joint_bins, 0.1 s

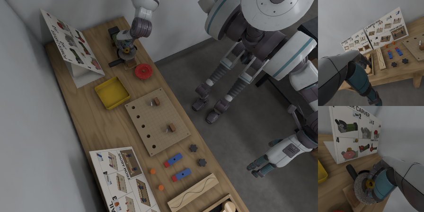R joints 23 125 -4 130 -106 78 -53, 538 -524 976, 0 -2 -100, 23 -97 2, 32, tips 21 29 153, 34 81 154, 9 82 154. L joints 72 74 -4 133 77 -100 42, 550 380 1122, 0 0 -100, -100 0 0, 119, tips 21 14 152, 30 -130 154, 6 -130 154. Torso joints 359. Base. Camera 925 154 1868, -28 -27 -92, -72 69 1

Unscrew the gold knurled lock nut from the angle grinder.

145 129 108 131 115 100 98 37 127 116 133 129 135 131 129 134 131 131 127 126 129 128 127 129 255 128 128 128 128 128 128 128 128 128 128 128 128 128
